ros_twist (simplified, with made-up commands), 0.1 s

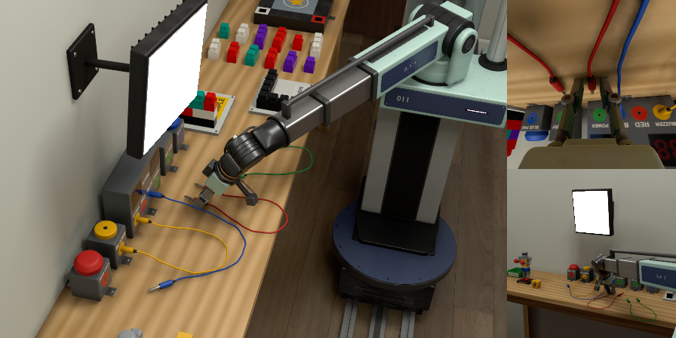R 588 -524 799, -9 -49 -86, 98 -18 0, 26. Base. Camera 1978 -109 2120, -75 -15 -64, -24 97 4

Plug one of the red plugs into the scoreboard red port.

twist: {linear: {x: -0.004, y: -0.002, z: 0.006}, angular: {x: 0.07, y: -0.02, z: 0.00}}
gripper: {position: 0.000}
cmd_vel: {linear: {x: 0.000, y: 0.000}, angular: {z: 0.00}}
